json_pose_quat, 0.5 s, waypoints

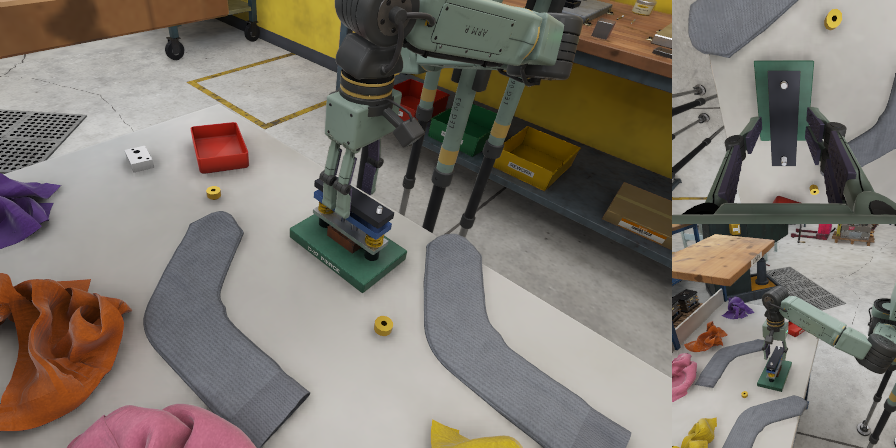R 605 308 115, 0 0 -100, 100 10 0, 56. Base. Camera 959 652 480, -52 -55 -66, -77 64 7
{"arm": {"position": [0.605, 0.308, 0.115], "rotation": [0.000, -0.672, -0.741, 0.000], "gripper": 0.056}, "base": [0.000, 0.000, 0.000]}

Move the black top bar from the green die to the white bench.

{"arm": {"rotation": [0.000, -0.672, -0.740, 0.000], "gripper": 0.023}}
